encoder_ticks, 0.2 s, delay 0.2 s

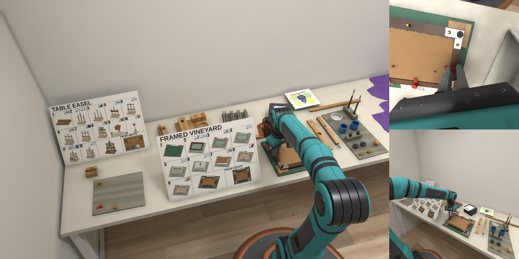R joints 7 -17 129 0 67 -31, 457 -48 830, 0 0 -100, -40 91 0, 13. Base. Camera -475 451 2008, 70 -10 -70, -20 -98 -6
2128,1859,3517,2050,2814,1696,13,0,0,2048

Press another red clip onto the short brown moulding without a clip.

2129,1862,3524,2050,2803,1696,0,0,0,2048
